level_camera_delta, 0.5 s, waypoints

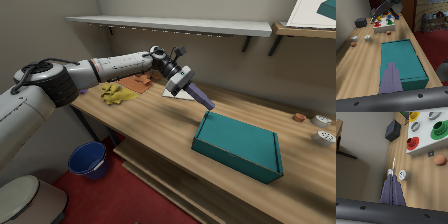R 519 224 204, 79 49 37, -28 82 -49, 0. L 154 266 328, 76 50 -42, -49 0 -87, 0. Base. Head 8 42. Camera 1211, 0 67 74, 100 0 0

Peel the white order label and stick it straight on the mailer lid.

R302500524499499501499 L500500500500500500500 B500500500
